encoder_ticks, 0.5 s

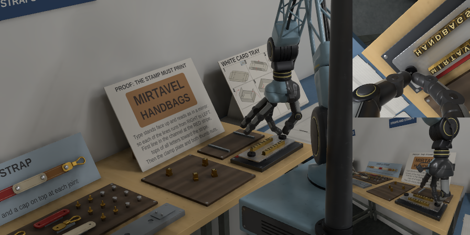R joints 44 35 6 108 -6 37 -87, 548 -398 57, 0 0 -100, 61 79 0, 0, tips 0 -12 176, 30 126 155, 0 10 178, -30 126 155. Torso joints 508. Base. Camera -606 1072 809, 71 -61 -35, -67 -74 -6
2549,2443,2117,3282,1985,2471,1056,0,0,-12,176,30,126,155,0,10,178,-30,126,155,508,0,0,2048

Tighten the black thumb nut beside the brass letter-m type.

2661,2458,2260,3281,1854,2486,603,0,0,-12,175,30,126,156,0,10,178,-30,126,155,508,0,0,2048
